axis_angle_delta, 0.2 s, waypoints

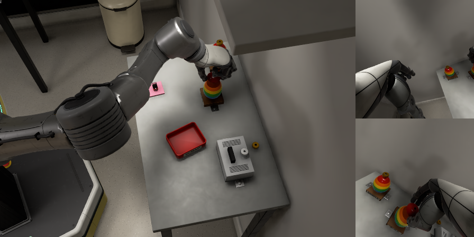R 722 -265 116, 2 0 -100, 95 -30 2, 36, tips 14 25 134, 26 76 135, 7 77 135, -11 46 63. L 675 4 312, 0 0 -100, -100 0 0, 104, tips 9 10 133, 25 -112 135, 7 -113 135, -11 -113 131. Base. Camera 338 -782 969, 23 45 -87, 88 -47 -1

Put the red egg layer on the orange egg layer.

right position: 0.0 0.0 -0.4; gripper: 2.1; thumb: -0.1 0.5 -0.1; index: 0.0 -0.2 -0.1; middle: 0.0 -0.3 -0.1; ring: 0.0 0.0 0.0
left position: 0.0 0.0 0.0
base: 0.0 0.0 0.0
